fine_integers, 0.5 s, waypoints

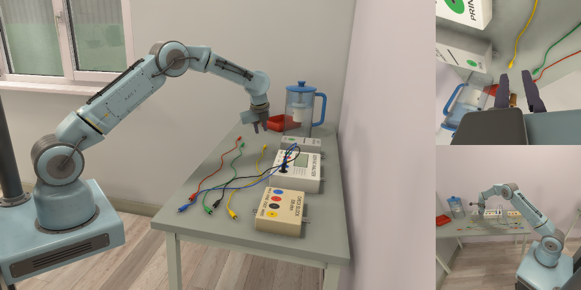R 769 1 903, 35 14 -93, -86 43 -26, 21. Base. Camera -16 -880 1268, 51 78 -35, 84 -55 0
76907,98,90261,-14978,23175,-1045,2137,0,0,0

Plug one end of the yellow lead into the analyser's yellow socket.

80139,3394,89285,-10926,23020,1399,2137,-4,-1,-6
